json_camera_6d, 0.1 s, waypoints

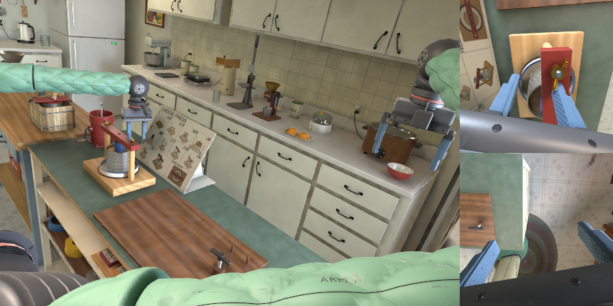R 395 6 705, -15 90 41, 87 31 -39, 110. L -386 -69 1284, -15 90 40, -86 9 -50, 46. Base. Camera 749, 15 -90 -41
{"right": {"position": [0.395, 0.006, 0.705], "rotation": [0.476, -0.296, 0.828, 0.867, 0.314, -0.387], "gripper": 0.110}, "left": {"position": [-0.386, -0.069, 1.284], "rotation": [0.488, 0.420, -0.765, -0.861, 0.086, -0.502], "gripper": 0.046}, "base": [0.000, 0.000, 0.000]}

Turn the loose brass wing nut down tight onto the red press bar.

{"right": {"position": [0.396, 0.006, 0.704], "rotation": [0.476, -0.297, 0.828, 0.867, 0.314, -0.387], "gripper": 0.110}, "left": {"position": [-0.367, -0.069, 1.290], "rotation": [0.566, 0.417, -0.711, -0.811, 0.128, -0.570], "gripper": 0.046}, "base": [0.000, 0.000, 0.001]}
